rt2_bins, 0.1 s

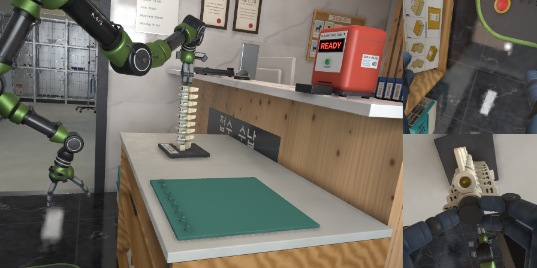R 610 208 1037, 0 0 -100, -13 -99 0, 17, tips 0 -18 128, 12 17 131, -12 16 131. L 165 227 548, 24 2 -97, -97 -7 -24, 126, tips 0 75 145, 12 -74 147, -12 -74 147. Base. Camera 172 -1076 1118, 38 90 -21, 93 -36 9

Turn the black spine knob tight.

0 128 128 128 128 128 128 250 128 128 128 128 128 128 128 128 128 128 128 128 128 128 128 0 128 128 128 128 128 128 128 128 128 128 128 128
